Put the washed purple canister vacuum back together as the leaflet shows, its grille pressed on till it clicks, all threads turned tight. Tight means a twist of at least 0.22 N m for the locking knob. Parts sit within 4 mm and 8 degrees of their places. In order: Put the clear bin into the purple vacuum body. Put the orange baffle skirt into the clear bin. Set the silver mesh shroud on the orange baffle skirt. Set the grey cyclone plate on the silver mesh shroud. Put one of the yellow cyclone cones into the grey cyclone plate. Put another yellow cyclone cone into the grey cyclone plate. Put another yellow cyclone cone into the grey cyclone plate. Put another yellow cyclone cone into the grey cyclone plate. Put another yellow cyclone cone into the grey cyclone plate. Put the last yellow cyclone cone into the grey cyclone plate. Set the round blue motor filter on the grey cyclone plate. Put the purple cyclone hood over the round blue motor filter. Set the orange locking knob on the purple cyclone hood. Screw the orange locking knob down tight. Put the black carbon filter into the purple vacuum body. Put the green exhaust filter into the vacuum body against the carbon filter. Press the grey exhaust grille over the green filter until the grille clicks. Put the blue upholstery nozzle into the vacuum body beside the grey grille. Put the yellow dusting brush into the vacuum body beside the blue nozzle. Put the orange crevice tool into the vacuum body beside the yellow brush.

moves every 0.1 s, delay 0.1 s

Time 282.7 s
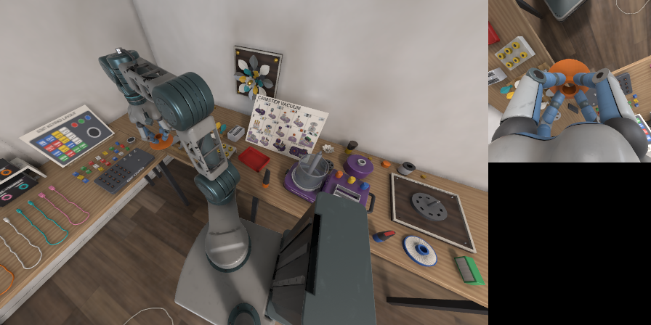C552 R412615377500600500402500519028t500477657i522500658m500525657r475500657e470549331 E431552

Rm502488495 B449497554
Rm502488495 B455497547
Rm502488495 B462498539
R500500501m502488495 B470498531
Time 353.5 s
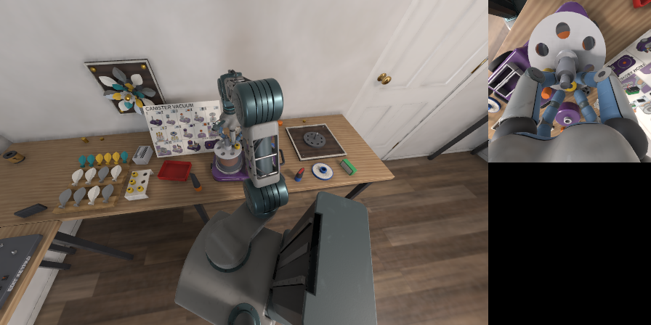C552 R485642402500600500484500599032t500474657i526500658m500526657r474500657e507553338 E431552

R500485500
R498471499
R496458499
R490455496
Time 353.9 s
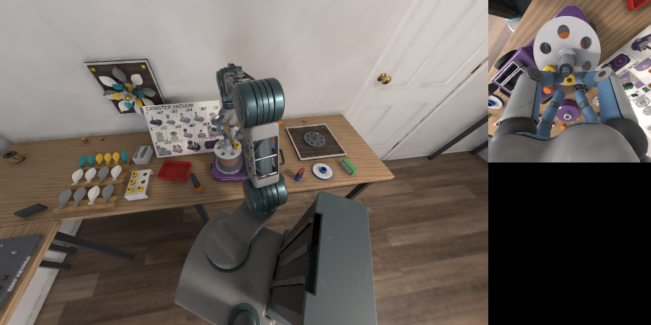C552 R484631402500600500484500599033t500474657i526500658m500526657r474500657e507552335 E431552

R482459492
R469471487499501500500
R457485482499503500500
R448500479500506500500
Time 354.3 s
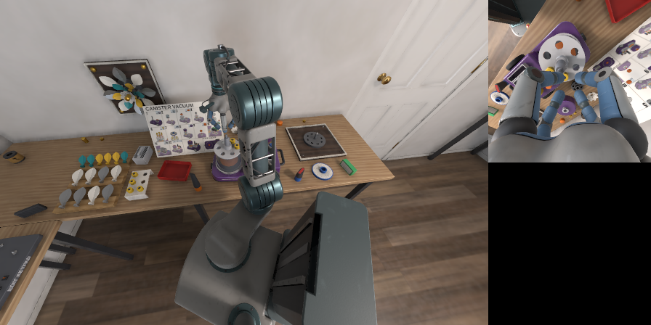C552 R472618397500600500486500599033t500474657i526500658m500526657r474500657e503550332 E431552

R444509477500508500500
R443516476500510500500e482502504
R444521476499512500500
R446524476500513501500
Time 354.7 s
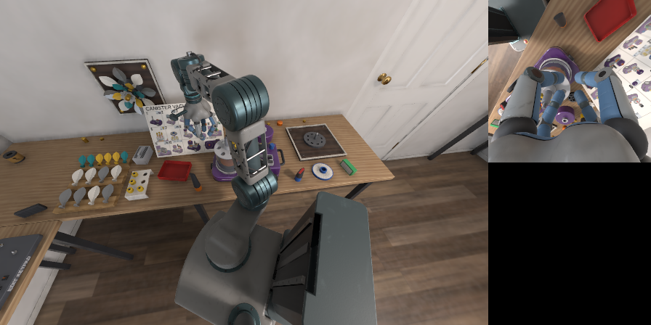C552 R448624387501600500500500600033t500474657i526500658m500526657r474500657e495550333 E431552

R445526477500513501500
R445526477500513501500
R446526477500513500500
R446526478500513501500
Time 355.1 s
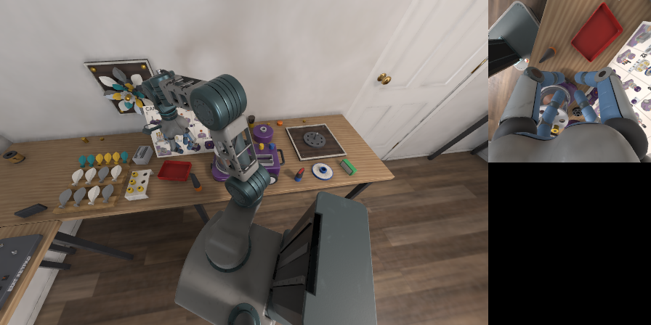C552 R426635377501600500519500598033t500474657i526500658m500526657r474500657e482552336 E431552

R445526478500513501500
R446527478500513501500
R446527478500513501500
R446527478500512501500e457518503
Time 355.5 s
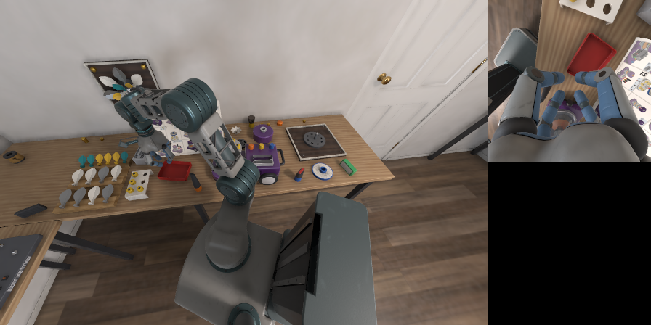C552 R403646368501600500537500593033t500474657i526500658m500526657r474500657e464556339 E431552

R446527477500511501500
R447527477500509501500
R448527479500506501500
R454525481501504500500
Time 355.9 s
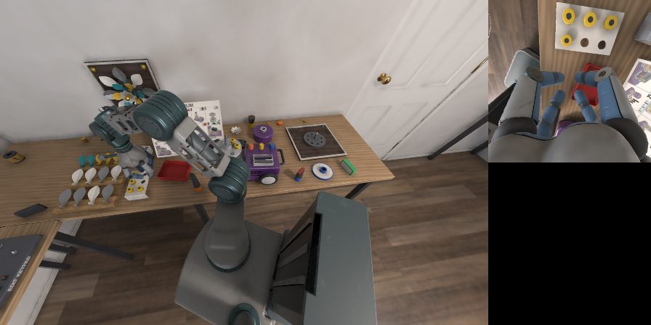C552 R380658358500600499549500587033t500474657i526500658m500526657r474500657e444565338 E431552

R462521484
R475518490
R488516496500500501500
R496510500
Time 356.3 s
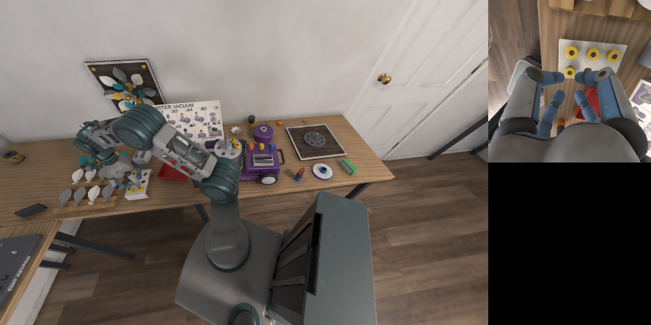C552 R369666353501600500551499586033t500474657i526500658m500526657r474500657e432571337 E431552

R499505500
hold
hold
hold
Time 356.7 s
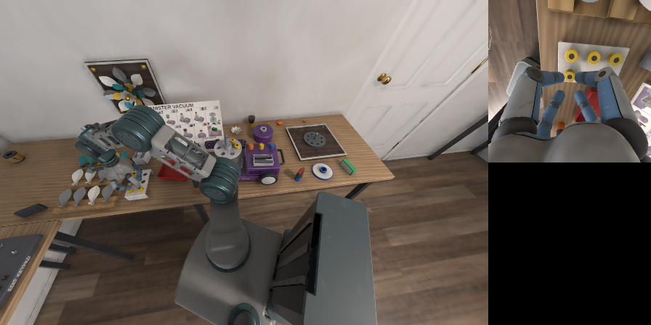C552 R368667353500600500551500586033t500474657i526500658m500526657r474500657e431572337 E431552

hold
R500507500t500497500i503500500m500503500r497500500
R501515500
R501523500
R500525500
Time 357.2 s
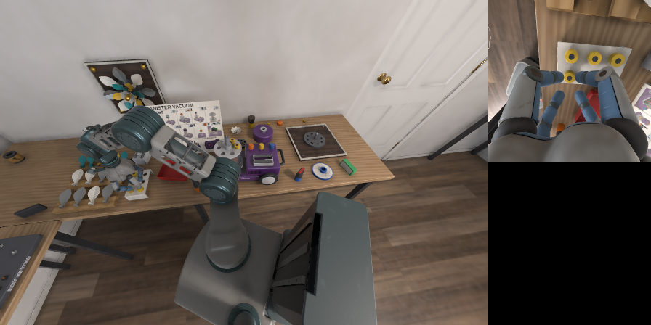C552 R369671353500600500551500586038t500471657i528500658m500528657r472500657e430574337 E431552

R500522500
R500515500
R500507500e500506501
hold
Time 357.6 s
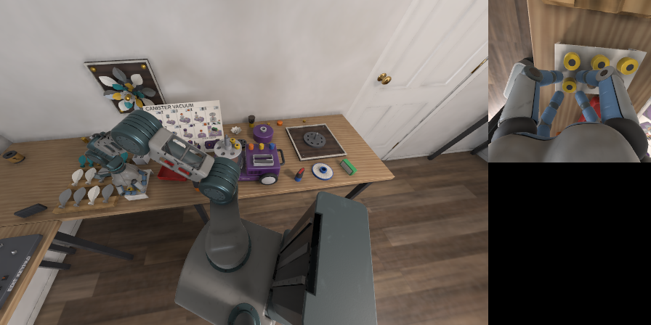C552 R369680353501600500551500586039t500471657i529500658m500529657r471500657e428577338 E431552

hold
hold
Rt500505500i494500500m500495500r505500500
hold
Ri494500500m500495500r505500500
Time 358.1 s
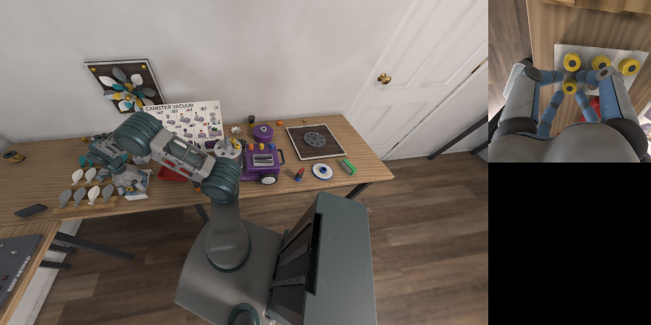C552 R369680353500600500551500586035t500473657i527500658m500527658r473500658e428577338 E431552

Rt500505500i494500500m500495500r505500500
Ri494500500m500495500r505500500
Rt500505500i494500500m500495500r505500500
Rt500501500i498500499m500499499r502500499
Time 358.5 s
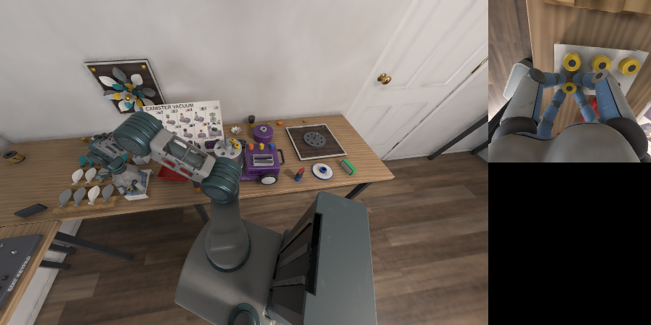C552 R369680353500600500551500586024t500479658i521500659m500522658r478500658e428577338 E431552

Rt500504498i492500496m500493497r507500497
Rt500507496i486500493m500487494r513500494
Rt500510495i483500491m500484492r516500492
R500499500t500509496
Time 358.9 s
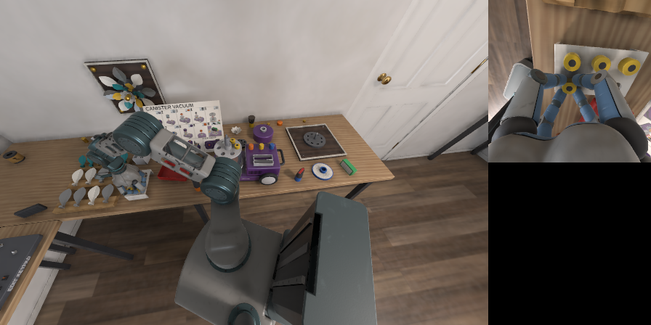C552 R369680353500600500551500586022t500480657i520500658m500521657r479500658e428577338 E431552

R500492501
R500484501
R500477500
R502473500
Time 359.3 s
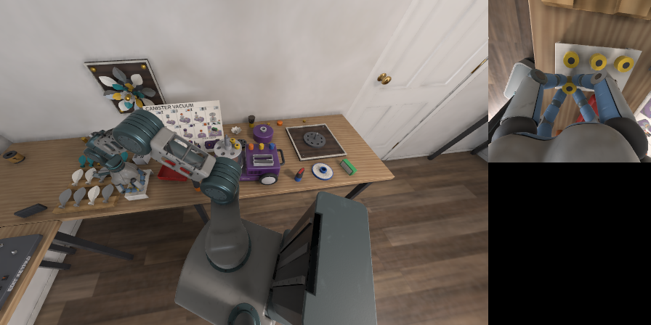C552 R369674353500600500551500586022t500480657i519500658m500521657r479500657e430574338 E431552

R511473502
R523474506
R537473509500499500500
R546470511500498500500
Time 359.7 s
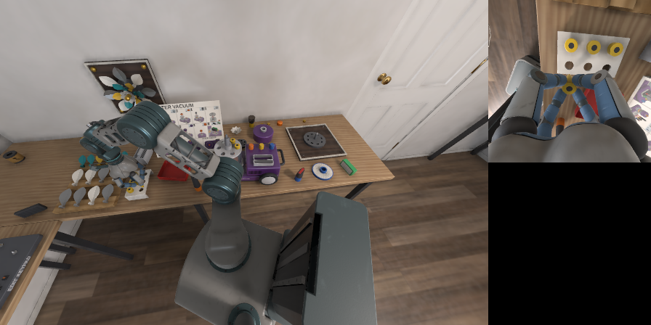C552 R378663355500600500550500586022t500480657i519500658m500521657r479500657e441566337 E431552

R550468512499496500500
R552467513499495499500
R552467513500494499500
R553467513500493499500
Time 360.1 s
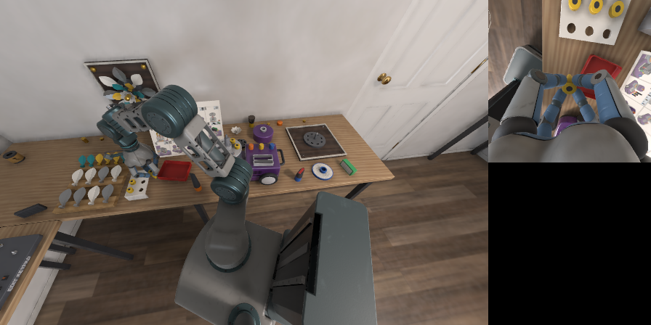C552 R399649361499600500545500590022t500480657i519500658m500521657r479500657e462556336 E431552

R552468513500492499500
R553469513499492499500
R553469513499493499500
R554469513500493499500
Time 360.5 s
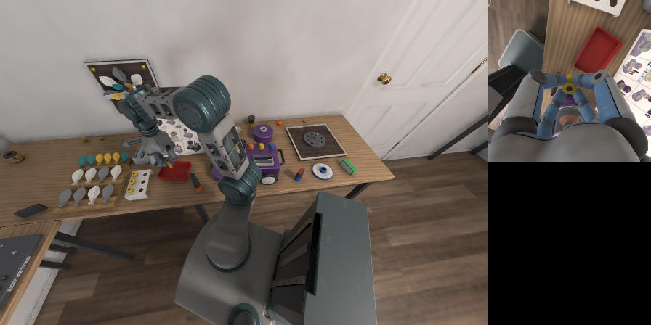C552 R421635366499600500535500594022t500480657i519500658m500521657r479500657e482550332 E431552

R554470513500492499500
R554471514500492499500
R555473515499492499500
R556476514499492499500
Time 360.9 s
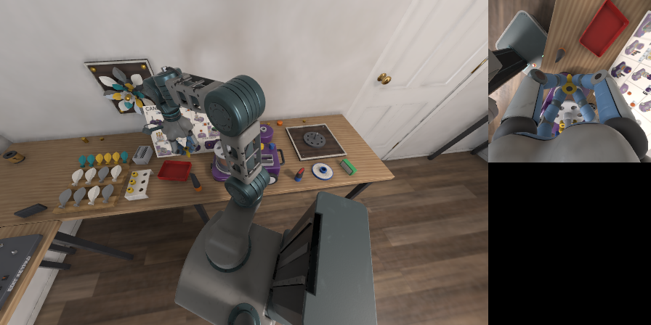C552 R444623372499600500523500597022t500480657i519500658m500521657r479500657e499548326 E431552

R558481515500492499500
R560488515500493499500e527500486
R559498515500494499500
R557508514500496499500
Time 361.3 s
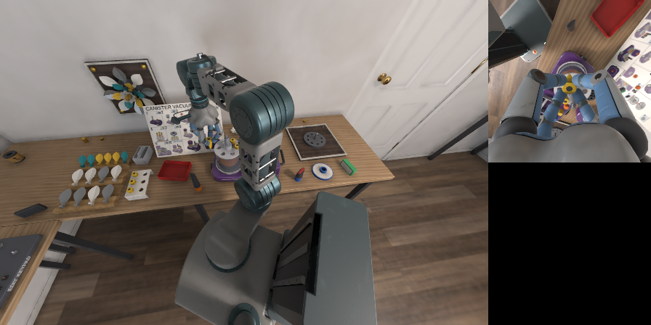C552 R469618378500600500513500599022t500480657i519500658m500521657r479500657e510548319 E431552

R547516512500498499500
R536520509
R522520505
R509517503
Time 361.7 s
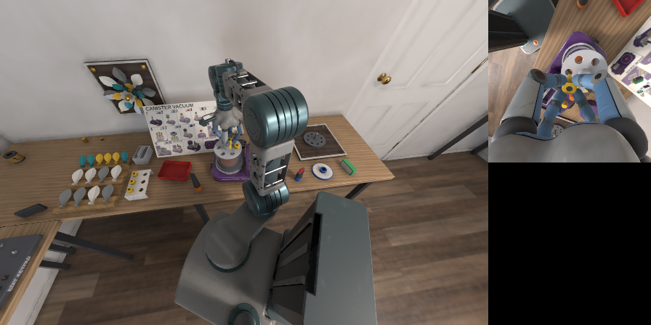C552 R485626382500600500511500599022t500480657i519500658m500521657r479500657e514548318 E431552

R502510501
R500504500
hold
hold
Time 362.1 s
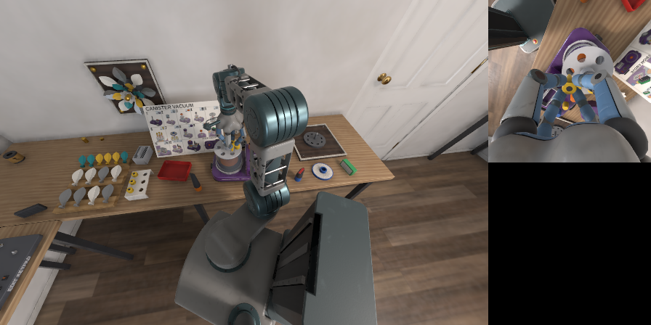C552 R485628382500600500511500599022t500480657i519500658m500521657r479500657e514548318 E431552

hold
R500500500
R500501500
R500506500
R499512501
R499516501
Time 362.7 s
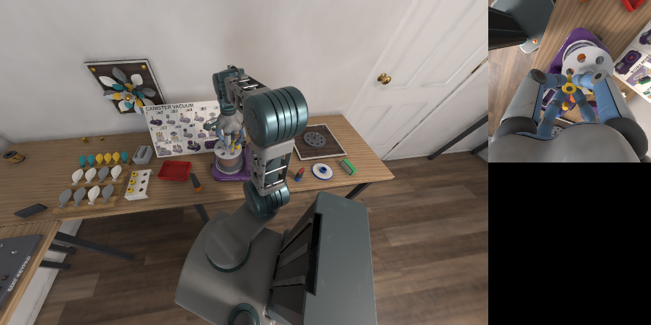C552 R485630382500600500511500599022t500480657i519500658m500521657r479500657e513548319 E431552

R499518501
R499519500
R499518499
R500515499
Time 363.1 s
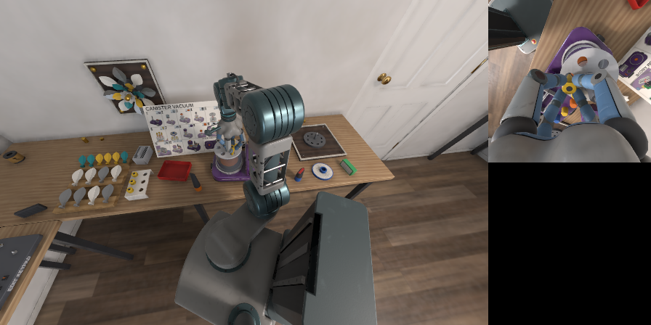C552 R485638383501600500512500599022t500480657i519500658m500521657r479500657e512548321 E431552

R500512500
hold
R500502500
hold
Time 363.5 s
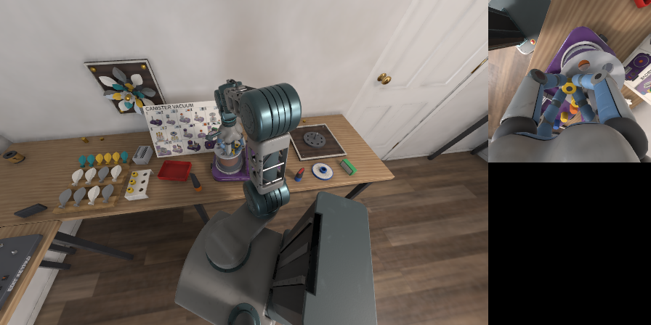C552 R485642383501600500511500599022t500480657i519500658m500521657r479500657e512549322 E431552

hold
Rt500506497i488500494m499489495r512500494
Rt500502499i496500498m500496498r504500498
Rt500499500i501500500m500501500r499500500
Rt500497500i503500500m500503500r497500500
Rt500496500i504500500m500504500r496500500
hold
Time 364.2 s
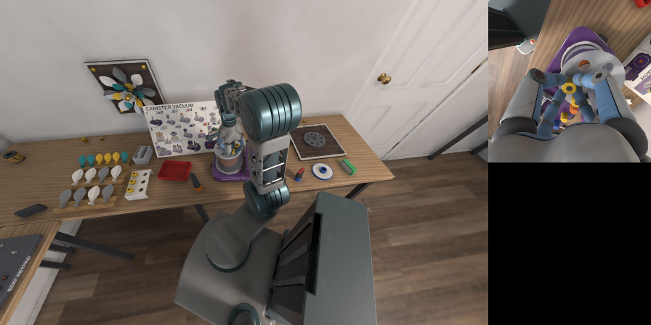C552 R485642383500600500511500599027t500477657i522500658m500523657r476500658e512549322 E431552

Ri504500500
Rt500499500
R500498500
R500492500
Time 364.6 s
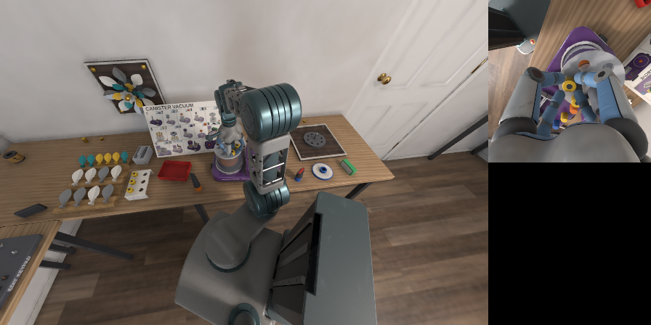C552 R485642383500600500511500599032t500475657i526500658m500526657r474500658e512549322 E431552

R500482500
R498467500t500499501
R494456500
R486456499
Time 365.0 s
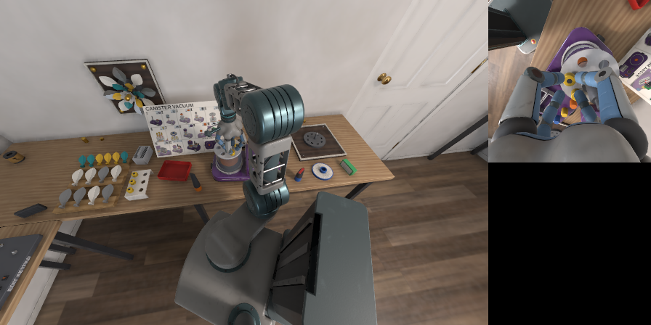C552 R484632383500600500511500599033t500474657i526500658m500526657r474500658e513548318 E431552

R476463498
R460476498500501500500e490501511
R446489498500502500500
R438502497499505500500
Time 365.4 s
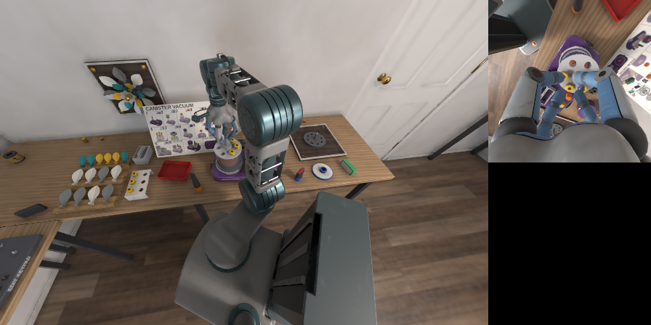C552 R472618382500600500513499599033t500474658i526500658m500526657r474500658e508548322 E431552

R435511496499507500500
R435517496500508500500
R437520496501509501500
R437523497500510501500
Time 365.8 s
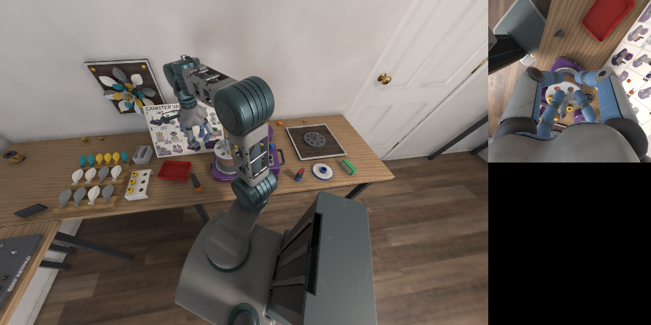C552 R445623380501600500523500597033t500474658i526500658m500526657r474500658e493550331 E431552

R438524497500510501500
R438525497500509501500
R439526496501509501500e454515517
R439527497501510501500
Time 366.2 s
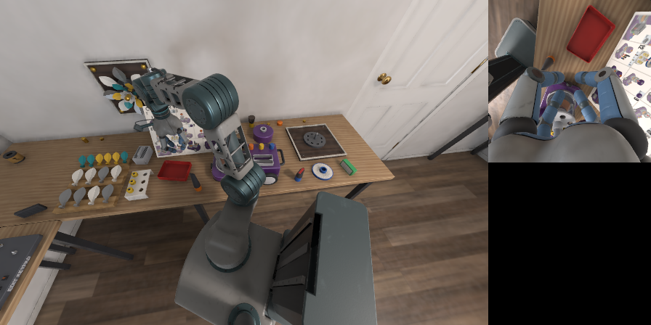C552 R419633379501600499536500593033t500474658i526500658m500526657r474500658e474554339 E431552

R440527497500510501500
R439528497500509501500
R439528497501509501500
R440528497501509501500
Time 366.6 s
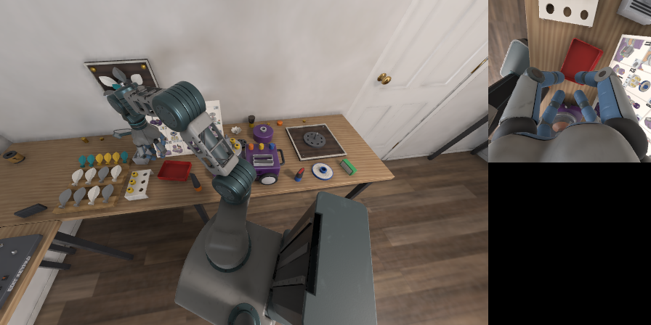C552 R393645377501600499549500587033t500474658i526500658m500526657r474500658e451563344 E431552

R440528497501508501500
R440528498501506501500e448532504
R442527498501504501500e449536503
R449525498500503501500
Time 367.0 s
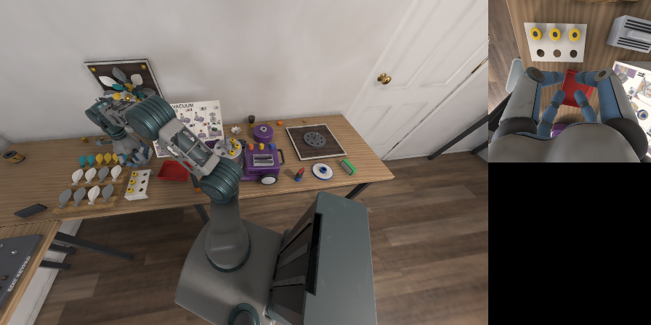C552 R368656375501600500558500582033t500474658i526500658m500526657r474500658e429576346 E431552

R458522498
R474519500
R488516501
R498510502
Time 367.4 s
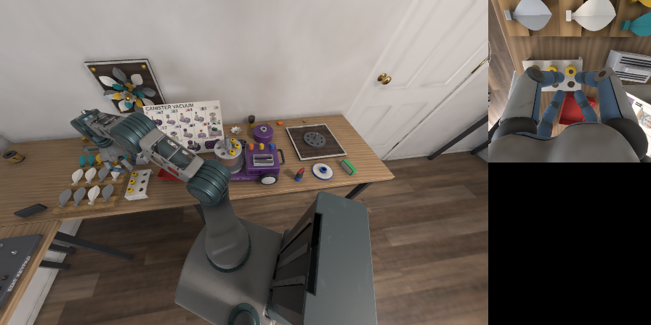C552 R353665374501600499559500580033t500474658i526500658m500526657r474500658e417585346 E431552

R500504501
R500501500
hold
hold
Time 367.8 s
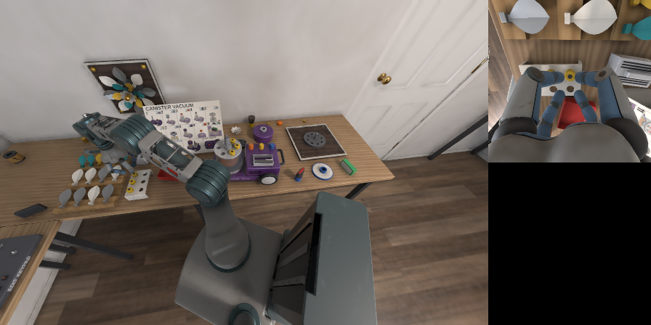C552 R353667375500600500559500581033t500474658i526500658m500526657r474500658e417585346 E431552

R500507500t500497500i503500500m500503500r497500500
R500515500
R500523500
R500526500
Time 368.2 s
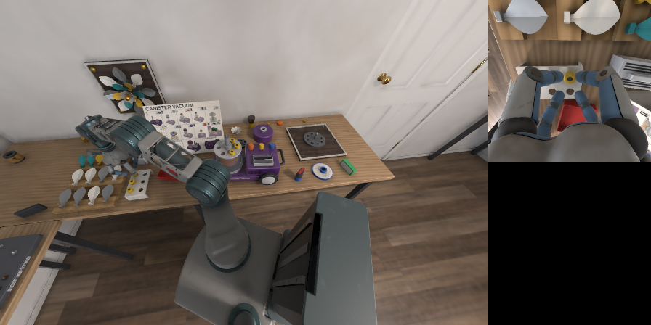C552 R353673375500600499559500581038t500471658i529500658m500528658r471500658e416587347 E431552

R500522500
R500515500
hold
R500502500
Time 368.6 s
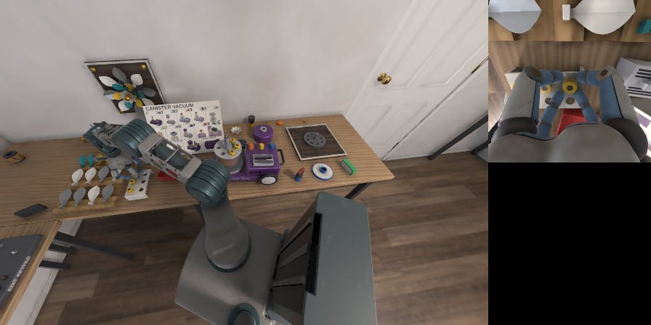C552 R353680374500600499559500581039t500471658i529500658m500529658r471500658e415590347 E431552

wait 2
Rt500506500i494500500m500495500r505500500
hold
Rt500506500i494500500m500495500r505500500
Rt500506500i494500500m500495500r506500500
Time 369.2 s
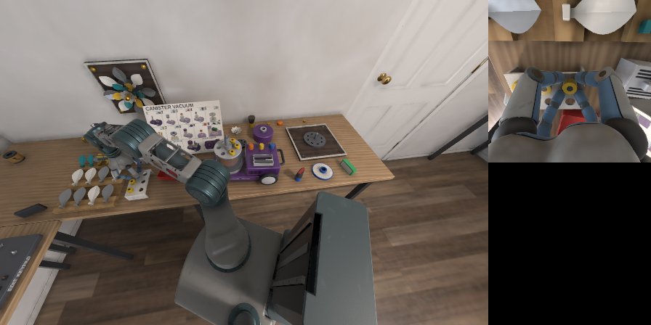C552 R353680375500600500559500581030t500476658i525500658m500525658r475500658e415590347 E431552

Rt500506500i494500500m500495500r505500500
Rt500506500i494500500m500495500r506500500
Rt500503498i496500498m500496498r504500498
Rt500507496i490500495m500490495r509500495
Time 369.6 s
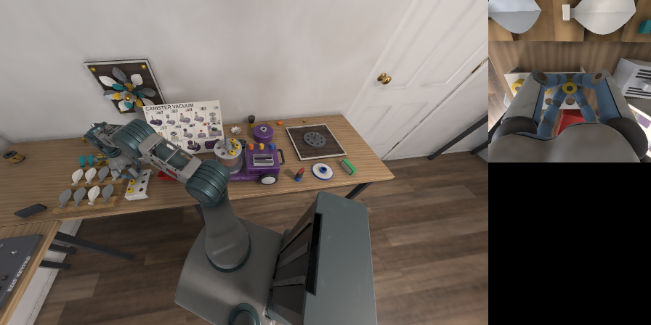C552 R353679375500600500559500581023t500480659i521500659m500522659r478500659e415590347 E431552

Rt500510494i485500492m500485492r515500492
Rt500511495i484500492m500484492r516500492
R500498500
R500492500
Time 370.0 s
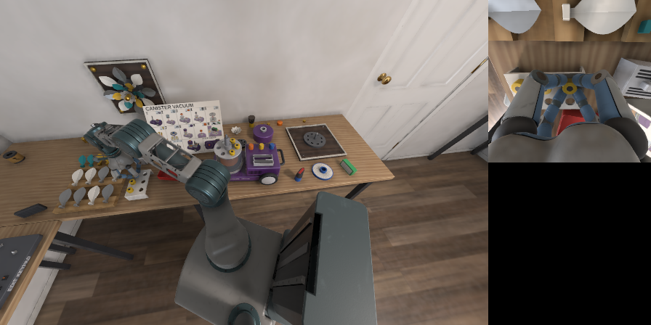C552 R353680375500600500559500581021t500481658i520500658m500521657r479500657e415590347 E431552

R500485500t500510495e505495499
R500477500e505493499
R502473500e506488498
R511475502e512484500
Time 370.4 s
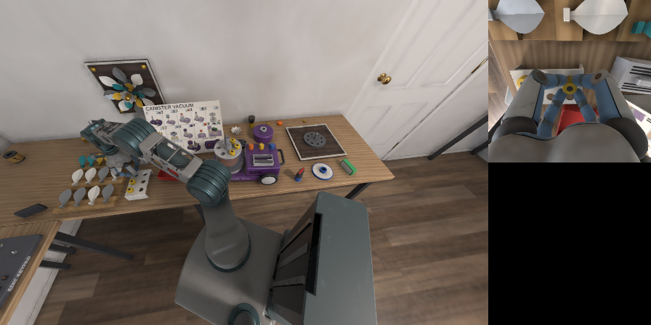C552 R353672375500600500559500581021t500481657i520500658m500521657r479500657e417587347 E431552

R522478505e521481502
R537478509e533476504
R547476510500499500500e542473504
R553474511500497500500
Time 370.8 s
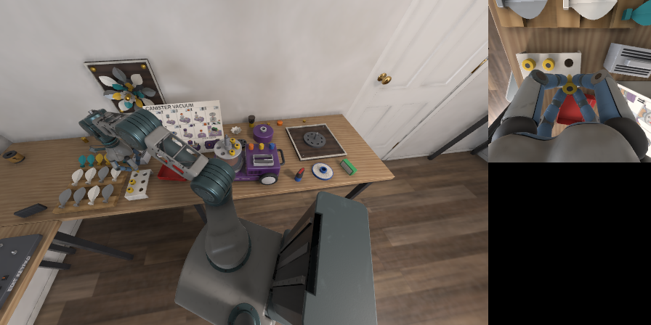C552 R364663377500600500559500581021t500481657i520500658m500521657r479500657e430577348 E431552

R555473512500497499500
R555474513499496499500
R555474513499495499500
R556474513500495499500
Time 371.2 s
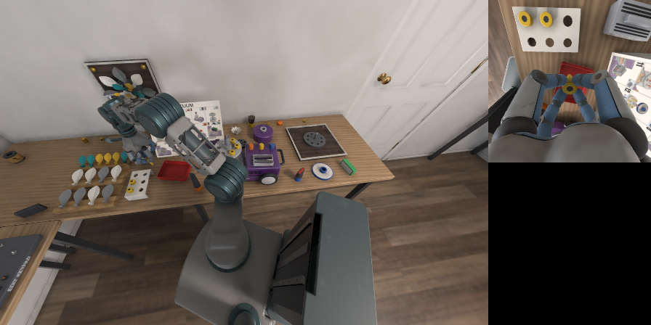C552 R387652382499600500555500584021t500481657i520500658m500521657r479500657e450565348 E431552

R556474512500495499500
R555474512499495499500
R556474513499495499500
R556474513500495499500
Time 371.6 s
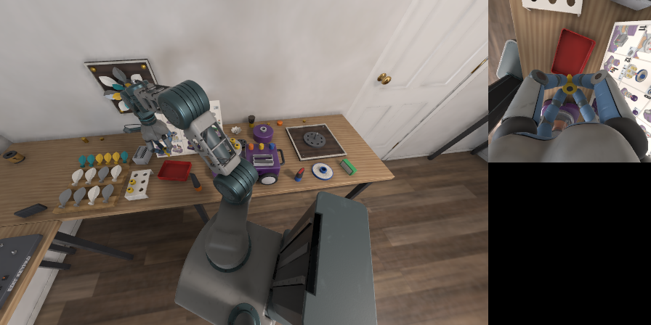C552 R410641388500600500548500588021t500481657i520500658m500521657r479500657e469557345 E431552

R555474512500495500500
R555475512499495500500e538492492
R556476513499495499500e536495492
R557480513500495499500
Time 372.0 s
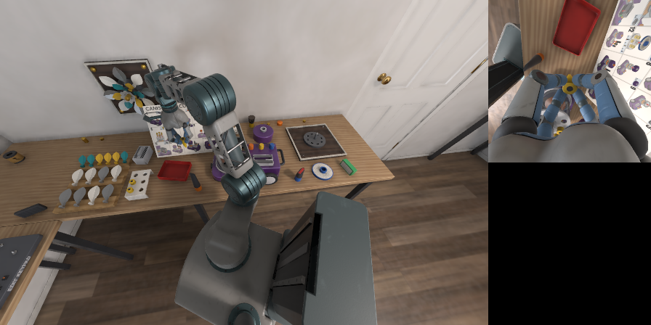C552 R434630393499600500542500591021t500481657i520500658m500521657r479500657e485553341 E431552

R558485513500496499500
R559493514500497499500
R557498514500498500500
R549501511500499500500
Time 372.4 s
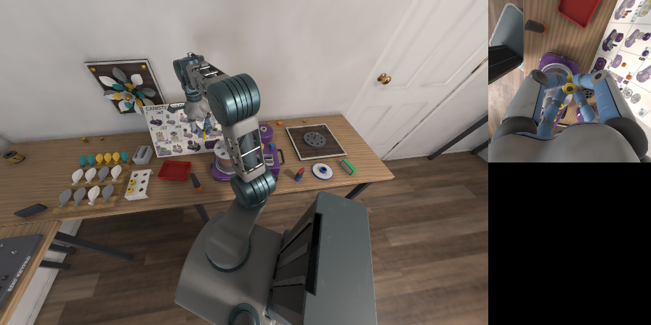C552 R458625399500600500536500593021t500481657i520500658m500521657r479500657e498551337 E431552

R539503508
R524507506
R512510503500500499500
R503508500
